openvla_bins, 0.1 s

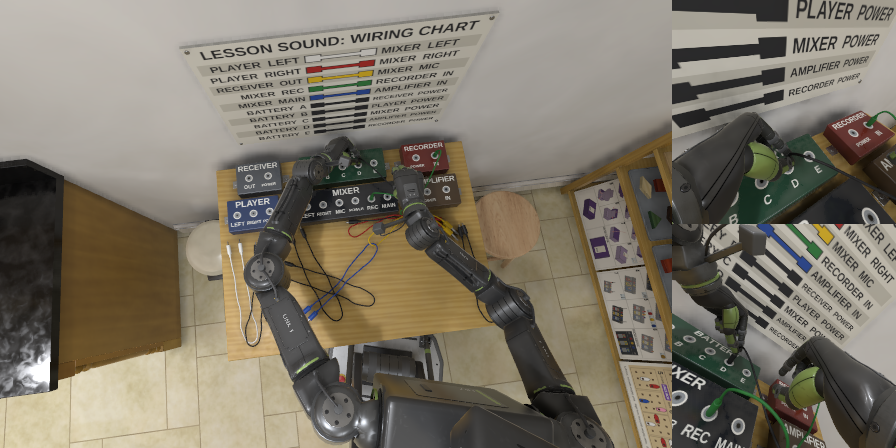R 167 -130 1047, -8 -29 95, -11 -95 -30, 6, tips 15 32 124, 15 62 126, 6 43 74, -10 40 66, -22 39 60. L 65 -200 1122, 62 19 76, -5 98 -21, 0, tips 16 -38 124, 17 -50 125, 6 -44 68, -10 -41 60, -22 -40 54. Base. Camera 1965, 0 -21 -98

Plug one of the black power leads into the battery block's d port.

128 128 128 128 128 128 15 128 128 128 128 128 128 128 128 128 128 128 128 128 128 128 128 128 128 128 128 128 0 128 128 128 128 128 128 128 128 128 128 128 128 128 128 128 128 128 128
